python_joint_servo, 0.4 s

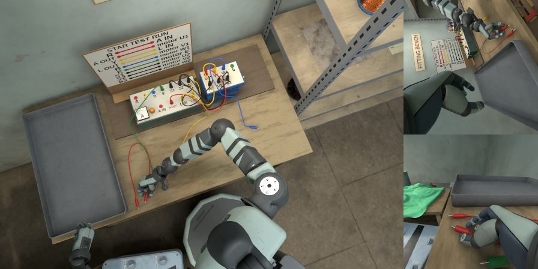R joints 67 22 64 83 -1 -2 -53, 444 80 831, -36 61 -71, 86 51 1, 8, tips 13 24 104, 13 54 105, 5 36 62, -8 34 56. L joints 157 44 -17 120 -25 -3 -131, 505 304 1076, 70 14 -70, -20 98 0, 17, tips 13 -19 105, 13 -60 105, 6 -37 62, -8 -34 56. Torso joints 812. Base. Camera 201 -23 2268, 15 -18 -97, -77 -63 0
right.servo_j([1.177, 0.386, 1.116, 1.443, -0.012, -0.026, -0.922])
right.gripper.move(0.008)
right.move_thumb(0.013, 0.024, 0.104)
right.move_index(0.013, 0.054, 0.105)
right.move_middle(0.005, 0.036, 0.062)
right.move_ring(-0.008, 0.034, 0.056)
left.servo_j([2.732, 0.761, -0.297, 2.099, -0.431, -0.058, -2.294])
left.gripper.move(0.017)
left.move_thumb(0.013, -0.019, 0.105)
left.move_index(0.013, -0.060, 0.105)
left.move_middle(0.006, -0.037, 0.062)
left.move_ring(-0.008, -0.034, 0.056)
torso.move(0.812)
base.move(0.000, 0.000, 0.000)

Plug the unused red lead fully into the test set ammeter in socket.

right.servo_j([1.171, 0.383, 1.114, 1.434, -0.016, -0.030, -0.924])
right.gripper.move(0.005)
right.move_thumb(0.013, 0.028, 0.104)
right.move_index(0.013, 0.052, 0.105)
right.move_ring(-0.008, 0.034, 0.055)
left.servo_j([2.730, 0.761, -0.296, 2.098, -0.431, -0.059, -2.293])
left.move_thumb(0.013, -0.018, 0.105)
